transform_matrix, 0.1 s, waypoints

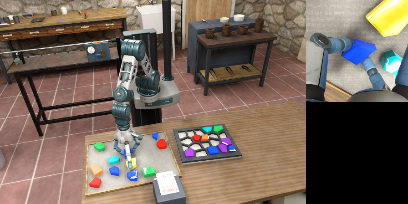R 488 -199 834, 0 0 -100, 1 -100 0, 34, tips 0 -26 158, 124 0 138, 0 27 158, -124 0 138. Base. Camera 1409 -202 1729, -82 14 -55, 20 98 -5
matrix: 1.000 0.013 -0.002 0.488 0.013 -1.000 -0.002 -0.199 -0.002 0.002 -1.000 0.834; gripper: 0.034; thumb: 0.000 -0.026 0.158; index: 0.124 0.000 0.138; middle: 0.000 0.027 0.158; ring: -0.124 0.000 0.138
base: 0.000 0.000 0.000

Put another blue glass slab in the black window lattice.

matrix: 1.000 0.016 0.005 0.488 0.016 -1.000 0.002 -0.199 0.005 -0.002 -1.000 0.834; gripper: 0.016; thumb: 0.000 -0.007 0.147; index: 0.116 0.000 0.145; middle: 0.000 -0.006 0.139; ring: -0.116 0.000 0.145
base: 0.001 0.000 0.001
